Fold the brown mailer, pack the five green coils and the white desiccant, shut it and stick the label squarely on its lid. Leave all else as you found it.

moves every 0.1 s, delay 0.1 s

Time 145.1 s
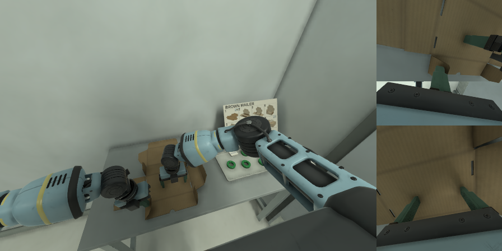C536 R483654333500600500597500525100e550562322 L459646306528596507593471525000e382571262 E485537

L510520503
L505514502
L502507501
hold
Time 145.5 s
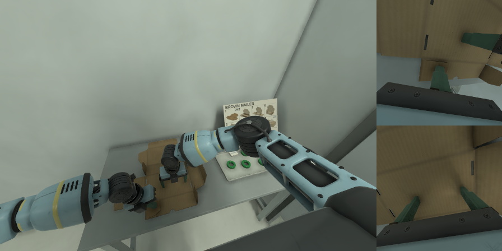C536 R483654333500600500597500525100e550562322 L464653308534594509590465524000e385577262 E485537

L499502502
L492490510e497490502
L482478520e493482502
L471479528
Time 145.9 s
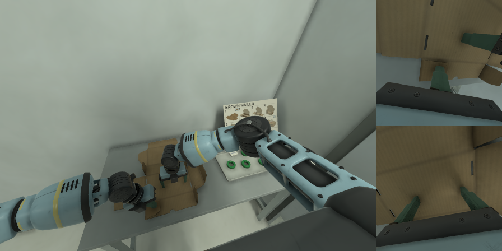C536 R483654333500600500597500525100e550562322 L463651309534594509590465524000e384576262 E485537

L464490527500500501500
L456497520498500505500
L451499510497500510500
L449501502497500513500e491485495
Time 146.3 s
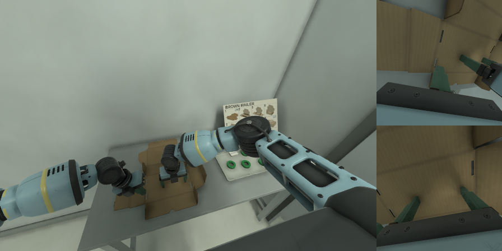C536 R483654333500600500597500525100e550562322 L448645319531595508591468525000e381570261 E485537

L448502497496500515500
L447501496496500515500
L449503496496500514500
L456512496497500511500
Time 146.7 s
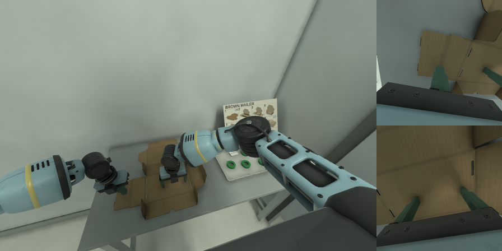C536 R483654333500600500597500525100e550562322 L426645319512599503596488526000e377565258 E485537

L466520497498500507500
L482521499499500504500e502505501
L495517501
L501511502
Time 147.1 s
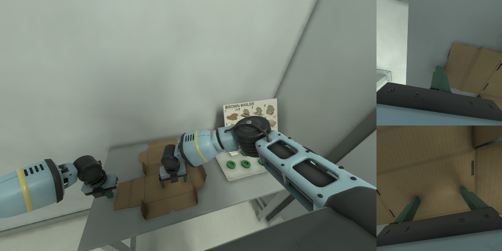C536 R483654333500600500597500525100e550562322 L411652317500600500597500526000e376566257 E485537

L502508500
L506504502
L510502503
L508502503
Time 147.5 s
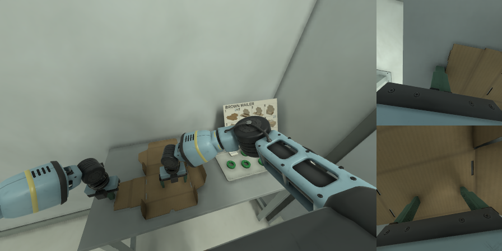C536 R483654333500600500597500525100e550562322 L412655317499600500597501526000e377567258 E485537

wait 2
L503501501
L502501501
L502498501
L502494501
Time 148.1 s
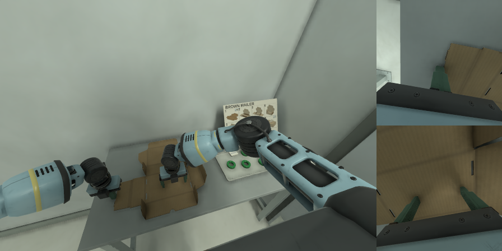C536 R483654333500600500597500525100e550562322 L413655318499600500596501526000e378567259 E485537

L504489502
L506485502500500498500
L511480504501500494500
L516478505502500490500
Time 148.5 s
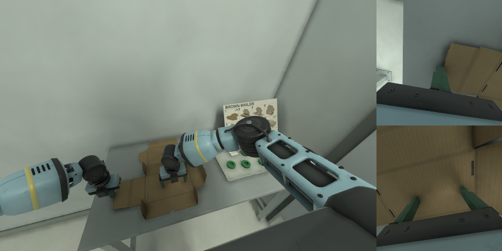C536 R483654333500600500597500525100e550562322 L414651318499600500596501526000e377566258 E485537

L522480506504501485500
L525484507505501482500e493499491
L526492508505500480500
L525500507505500481500
